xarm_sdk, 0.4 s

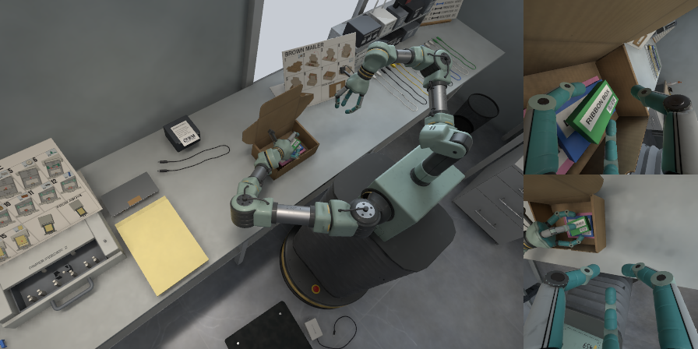R 434 -137 245, -3 31 -95, -51 -82 -25, 38, tips 0 -27 146, 23 13 147, -23 13 146. L 486 54 67, 22 -86 -46, 12 -44 89, 73, tips 0 41 147, 43 -25 147, -37 -21 147. Base. Camera 37 757 1190, 31 -38 -87, -61 -78 12
right.set_servo_cartesian([434.3, -136.6, 245.2, -165.1, 10.8, -28.8])
right.set_gripper_position(225)
right.move_thumb(0.0, -26.8, 146.4)
right.move_index(23.3, 13.4, 146.6)
right.move_middle(-23.2, 13.2, 146.4)
left.set_servo_cartesian([485.6, 54.2, 66.8, 117.2, 0.2, 14.7])
left.set_gripper_position(435)
left.move_thumb(0.0, 41.5, 146.5)
left.move_index(42.6, -24.7, 146.8)
left.move_middle(-36.8, -20.9, 146.9)
base.move(0.0, 0.0, 0.0)

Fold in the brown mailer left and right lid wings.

right.set_servo_cartesian([459.3, -110.7, 252.4, -165.1, 10.8, -28.8])
right.set_gripper_position(227)
right.move_thumb(0.0, -26.8, 146.1)
right.move_index(23.8, 13.8, 146.2)
right.move_middle(-23.5, 13.3, 146.5)
left.set_servo_cartesian([480.4, 92.5, 154.0, 122.5, 2.0, 15.8])
left.set_gripper_position(286)
left.move_thumb(0.0, 29.5, 146.5)
left.move_index(31.0, -18.2, 146.3)
left.move_middle(-25.8, -14.9, 146.9)
base.move(0.0, -0.2, 0.0)
